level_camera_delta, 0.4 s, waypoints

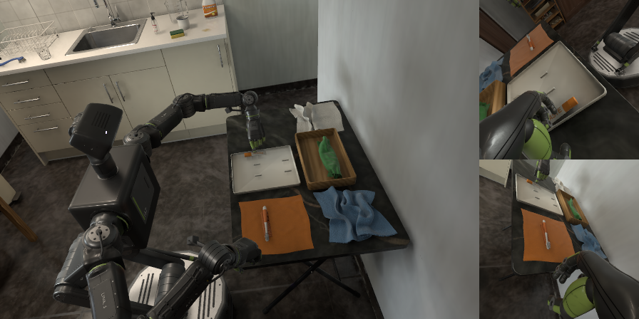R -117 910 545, 0 100 0, 58 0 81, 28, tips 15 25 125, 24 68 126, 6 68 125, -10 40 66, -21 39 59. L -80 998 1204, -2 98 18, -9 -18 98, 36, tips 15 -12 112, 15 -82 113, 7 -44 74, -10 -40 66, -21 -39 59. Base. Camera 1029, -10 66 74, 99 15 0

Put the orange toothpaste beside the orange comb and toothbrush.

R500500500500500500501t500499500i500500500m500500500r500500500l501500500 L500507499500500500499t500500500i500500500m500500500r500500500l500500499 B500499500
